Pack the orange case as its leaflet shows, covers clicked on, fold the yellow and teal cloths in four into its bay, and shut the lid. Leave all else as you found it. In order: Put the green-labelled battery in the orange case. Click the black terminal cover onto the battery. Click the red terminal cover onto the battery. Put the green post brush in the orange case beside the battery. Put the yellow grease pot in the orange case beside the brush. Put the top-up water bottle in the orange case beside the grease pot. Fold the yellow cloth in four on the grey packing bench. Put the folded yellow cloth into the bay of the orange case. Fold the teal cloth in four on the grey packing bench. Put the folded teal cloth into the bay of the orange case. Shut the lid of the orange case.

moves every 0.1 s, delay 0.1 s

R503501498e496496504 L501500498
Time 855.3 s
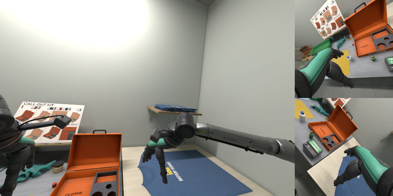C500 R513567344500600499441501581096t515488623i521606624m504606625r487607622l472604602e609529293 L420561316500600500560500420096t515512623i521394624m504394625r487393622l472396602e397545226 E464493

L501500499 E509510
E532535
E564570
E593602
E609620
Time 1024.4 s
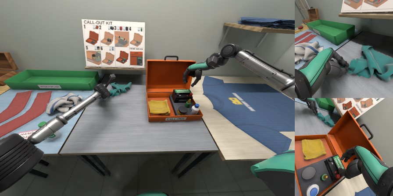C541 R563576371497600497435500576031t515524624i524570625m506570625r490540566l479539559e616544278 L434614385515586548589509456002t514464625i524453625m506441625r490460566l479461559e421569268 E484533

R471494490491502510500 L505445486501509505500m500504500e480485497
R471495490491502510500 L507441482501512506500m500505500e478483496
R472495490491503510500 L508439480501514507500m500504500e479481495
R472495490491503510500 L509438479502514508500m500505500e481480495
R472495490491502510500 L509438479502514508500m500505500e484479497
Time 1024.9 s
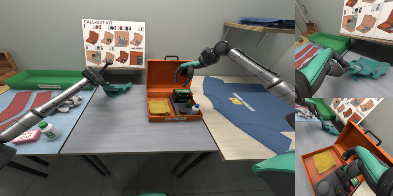C541 R547573366480596482438502579040t515519624i524574625m506574625r490540566l479539559e612547283 L437587379516587547580517442000t514465625i524453624m506447625r490460566l479461559e410562265 E484533

R472497490491502510500 L509439480501514507500m500505500e486478498
R472496491491502509500 L509439480501515507500t502491498i499502500m500502499
R472496490491503509500 L509440479501514507500t502484495i498505498m500504496r500500498l500500498
R471495490491503510500 L509442478501514507500t503477492i497508497m499507495r500500497
R472496490491503510500e488506511 L509446478501514508500t503478492l501500497e493477499
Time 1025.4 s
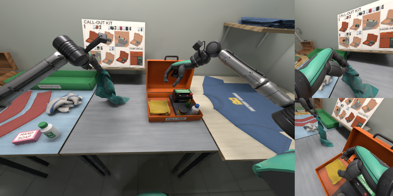C541 R532570361464587468441505580040t515519624i524574625m506574625r490540566l479539559e608550287 L441556369516588546561528426000t514463625i524452625m506450626r490460565l479461559e401551262 E484533

R472496490491502510500 L510449478502514508500r500500497e494477499
R472496490492502510500 L510451478502514507500r500500497l501499498e496479499
R472497490492502510500 L510451478501514507500l500500498e498480500
R472497490491503510500 L510451478501514507500r500500497l500500498e500479501
R472497490491503509500 L510451478502514507500l500500498e501479502
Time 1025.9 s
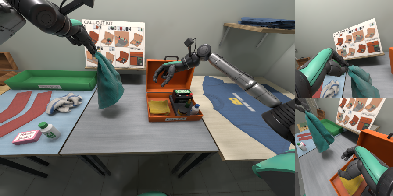C541 R517567357448574457443508582040t515519624i524574625m506574625r490540566l479539559e605553289 L446530359515589544537536414000t513462625i524453625m506450625r490460561l479460555e398540261 E484533

R471496490491502509500 L509450479502514507500r500499497l500499498e503478503
R471497490491502510500 L507457483501512506500l500499498e505480504
R471496490491503510500 L504465490501508504500r500499498l500499498
R472497489491503510500 L502474495500504502500r500499498
R472497489491503510500 L501476498500503501500l500499499
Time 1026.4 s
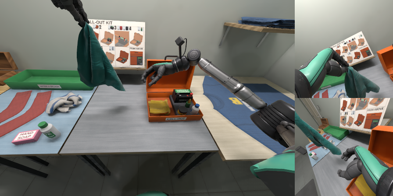C541 R503564352437559449445511583040t515519624i524574625m506574625r490540566l479539559e601557292 L450508351514589543515541410000t513462625i524453625m506450625r490459558l479459552e398529261 E484533

R478497492493502508500 L501481499500503501500r499499499
R488498495 L501490499r499498499
L500498498501500500500
hold
L500501498
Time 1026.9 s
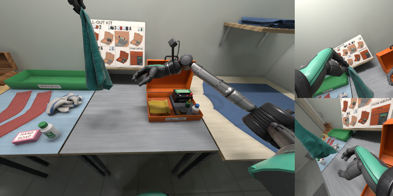C541 R492563349429545446446514583040t515519624i524574625m506574625r490540566l479539559e598560293 L450499350514589542510541410000t513462625i524453625m506450625r490457556l478458551e400525262 E484533

hold
R501501499
L501501499
hold
hold
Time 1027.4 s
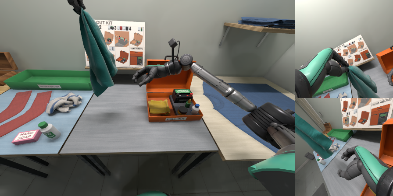C541 R493563349429545446446514583040t515519624i524574625m506574625r490540566l479539559e598560293 L450500350514589543511542410000t513462625i524453625m506450625r490457556l478458551e400525262 E484533

hold
hold
hold
hold
hold
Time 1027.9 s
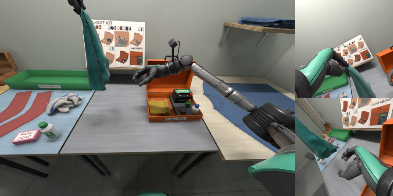C541 R493563349429545446446514583040t515519624i524574625m506574625r490540566l479539559e598560293 L450500350514589543511542410000t513462625i524453625m506450625r490457556l478458551e400525262 E484533

hold
hold
hold
hold
hold
